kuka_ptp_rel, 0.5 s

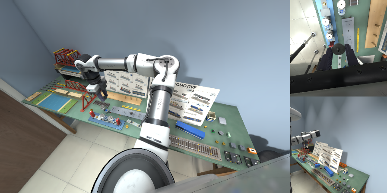R joints 35 108 -90 103 -73 91 2, 701 133 233, -4 -8 -100, 91 -42 0, 33. Torso joints 684. Base. Camera 248 -19 675, 66 -16 -73, -23 -97 0

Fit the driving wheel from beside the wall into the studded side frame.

PTP_REL {A1 -15.21, A2 -4.90, A3 -7.19, A4 -9.47, A5 -3.94, A6 -3.92, A7 8.67}
GRIP(0.0)
